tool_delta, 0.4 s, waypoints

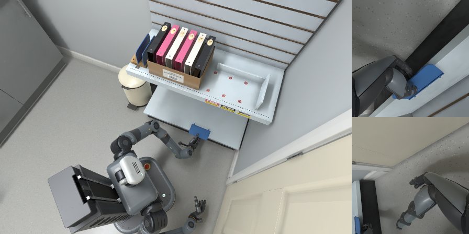R 175 1624 53, 8 17 98, 58 80 -19, 96, tips 17 -13 122, 29 106 123, 6 107 125, -18 107 121. L 175 1602 551, 55 -5 83, -2 -100 -5, 24, tips 17 -26 123, 25 -67 124, 6 -67 124, -14 -68 121. Base. Camera 1752, 0 91 41, 100 0 0

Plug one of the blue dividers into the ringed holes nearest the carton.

L500501504500500500493t500496500i500503500m500505500r501506500 B500500500
